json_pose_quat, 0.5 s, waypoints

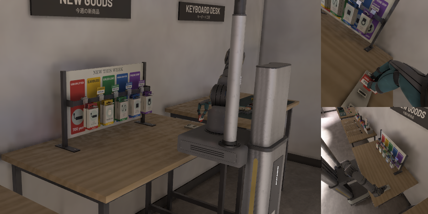R 366 -358 86, 7 24 -97, 100 -1 6, 0, tips 13 33 104, 19 45 105, 3 45 106. Base. Camera -687 1516 622, 57 -79 -22, -81 -59 3
{"arm": {"position": [0.366, -0.358, 0.086], "rotation": [0.063, -0.704, -0.699, -0.109], "gripper": 0.000, "thumb": [0.013, 0.033, 0.104], "index": [0.019, 0.045, 0.105], "middle": [0.003, 0.045, 0.106]}, "base": [0.000, 0.000, 0.000]}

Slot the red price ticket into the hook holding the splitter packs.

{"arm": {"position": [0.376, -0.325, 0.123], "rotation": [0.087, -0.702, -0.701, -0.095], "thumb": [0.014, 0.040, 0.101], "index": [0.018, 0.040, 0.103], "middle": [0.003, 0.040, 0.103]}}
